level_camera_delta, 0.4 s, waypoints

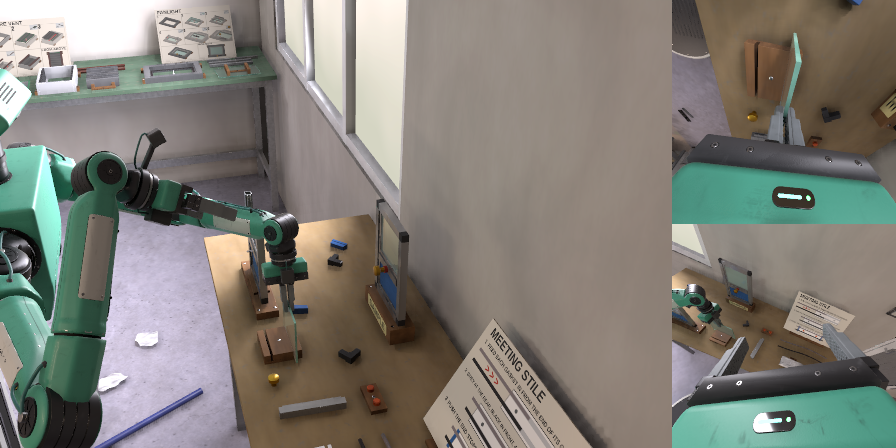R -222 618 1117, 75 54 39, 62 -36 -70, 110. L -133 1123 1528, 7 97 -25, 96 0 26, 4. Base. Camera 1253, 0 50 87, 100 1 0

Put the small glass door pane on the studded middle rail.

R500500500 L500449503500500500496 B500500500
